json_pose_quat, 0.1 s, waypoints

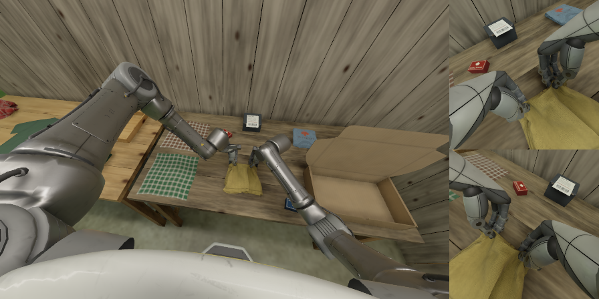R 576 -69 48, -37 20 -91, 92 19 -33, 0, tips 19 52 131, 25 65 136, 6 61 136, -12 56 131. L 574 24 48, -36 -22 -91, -93 17 33, 0, tips 19 -50 131, 18 -64 135, 5 -61 134, -11 -59 131. Base. Head 9 52. Camera 131 11 734, 61 9 -79, 15 -99 0
{"right": {"position": [0.576, -0.069, 0.048], "rotation": [0.209, -0.635, -0.743, 0.044], "gripper": 0.000, "thumb": [0.019, 0.052, 0.131], "index": [0.025, 0.065, 0.136], "middle": [0.006, 0.061, 0.136], "ring": [-0.012, 0.056, 0.131]}, "left": {"position": [0.574, 0.024, 0.048], "rotation": [0.213, 0.643, -0.735, -0.040], "gripper": 0.000, "thumb": [0.019, -0.050, 0.131], "index": [0.018, -0.064, 0.135], "middle": [0.005, -0.061, 0.134], "ring": [-0.011, -0.059, 0.131]}, "base": [0.000, 0.000, 0.000], "head": [0.150, 0.900]}

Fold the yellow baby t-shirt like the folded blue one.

{"right": {"position": [0.579, -0.069, 0.046], "rotation": [0.211, -0.634, -0.742, 0.045], "thumb": [0.022, 0.079, 0.114], "index": [0.021, 0.040, 0.125], "middle": [0.006, 0.049, 0.129], "ring": [-0.012, 0.057, 0.131]}, "left": {"position": [0.580, 0.025, 0.046], "rotation": [0.216, 0.646, -0.731, -0.041], "gripper": 0.001, "thumb": [0.022, -0.078, 0.115], "index": [0.021, -0.042, 0.126], "middle": [0.006, -0.053, 0.130]}, "base": [0.000, 0.001, 0.000], "head": [0.143, 0.901]}
